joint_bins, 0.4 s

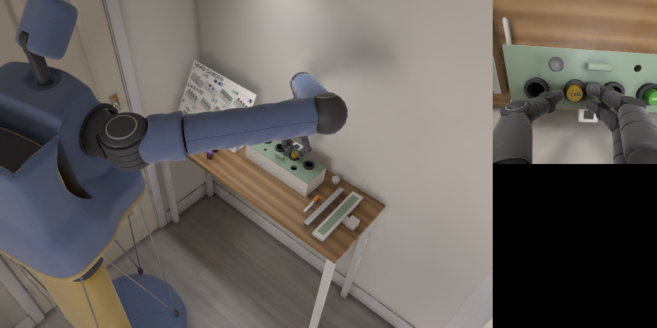R joints 100 56 -122 95 -65 3 53, 754 -494 131, 1 1 -100, 27 96 1, 38, tips 0 -31 176, 15 29 178, -15 30 178. Torso joints 826. Base. Camera -536 -935 1441, 61 32 -72, 47 -88 0

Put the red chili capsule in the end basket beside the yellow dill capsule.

134 119 133 148 121 126 155 65 128 128 128 128 128 128 128 128 128 127 128 128 128
